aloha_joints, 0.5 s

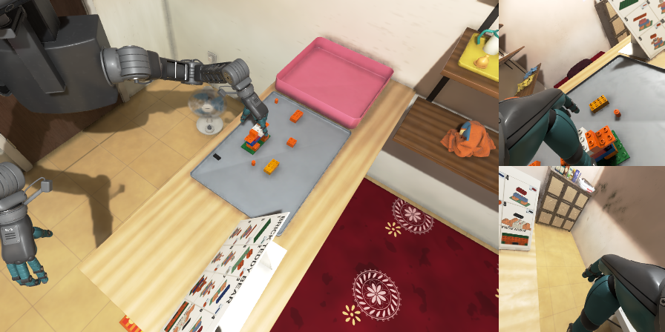R joints 96 15 -82 80 -119 84 -116, 636 10 1011, 0 0 -100, 100 0 0, 96, tips 15 -12 123, 21 106 124, 4 106 125, -13 107 122. L joints -41 32 78 128 54 -90 13, 218 647 905, 1 1 -100, -76 -65 -1, 70, tips 15 11 124, 15 -105 124, 6 -43 74, -10 -40 66. Torso joints 229. Base. Camera 950 424 1781, -53 16 -83, 21 98 5
[-0.723, 0.554, 1.360, 2.237, 0.945, -1.567, 0.235, 0.73, 0.015, 0.011, 0.124, 0.015, -0.105, 0.124, 0.006, -0.043, 0.074, -0.010, -0.040, 0.066, 1.679, 0.270, -1.437, 1.392, -2.077, 1.463, -2.026, 1.00, 0.015, -0.012, 0.123, 0.021, 0.106, 0.124, 0.004, 0.106, 0.125, -0.013, 0.107, 0.122, 0.229, 0.000, 0.000, 0.000]

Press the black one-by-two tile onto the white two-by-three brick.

[-0.727, 0.528, 1.356, 2.269, 1.022, -1.551, 0.132, 0.53, 0.015, -0.003, 0.124, 0.015, -0.089, 0.122, 0.006, -0.043, 0.074, -0.010, -0.040, 0.065, 1.679, 0.270, -1.437, 1.392, -2.077, 1.463, -2.026, 1.00, 0.015, -0.012, 0.123, 0.021, 0.106, 0.124, 0.004, 0.106, 0.125, -0.013, 0.107, 0.122, 0.229, 0.000, 0.000, 0.000]
